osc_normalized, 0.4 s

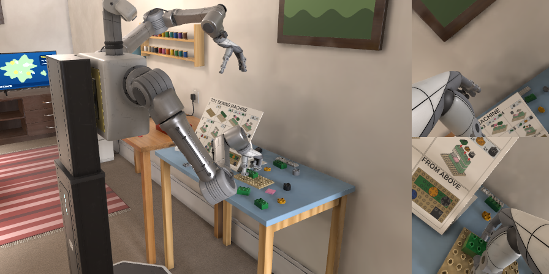R 589 -134 13, 0 0 -100, 100 7 0, 15, tips 16 28 121, 18 71 122, 7 48 68, -11 47 60. L 621 44 454, 0 0 -100, -100 0 0, 104, tips 9 10 133, 25 -112 135, 6 -113 135, -11 -113 131. Base. Camera -429 -1302 687, 53 79 -31, 83 -56 -1

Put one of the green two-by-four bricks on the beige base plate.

[0.008, 0.000, 0.117, 0.003, -0.006, -0.005, 0.66, -0.002, -0.035, 0.003, -0.004, 0.039, 0.006, 0.000, 0.000, 0.000, 0.000, 0.000, 0.000, 0.004, 0.000, -0.002, 0.000, 0.000, 0.000, -1.00, 0.000, 0.000, 0.000, 0.000, 0.000, 0.000, 0.000, 0.000, 0.000, 0.000, 0.000, 0.000, 0.000, 0.000, 0.000]
